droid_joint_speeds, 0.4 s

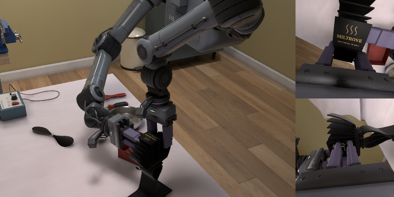R joints 46 2 -77 65 -32 39 -56, 374 266 942, -32 95 2, -7 0 -100, 16. L joints -54 136 33 136 -58 0 8, 319 286 954, -4 11 -99, 32 -94 -12, 49. Torso joints 601. Base. Camera 777 1084 1623, -40 -77 -50, -89 45 2

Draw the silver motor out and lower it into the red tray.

[0.00, 0.02, 0.00, 0.01, -0.01, 0.01, 0.00, 1.00, -0.01, 0.02, 0.00, 0.00, -0.02, 0.00, 0.06, 0.59, 0.000, 0.000, 0.000, 0.000]
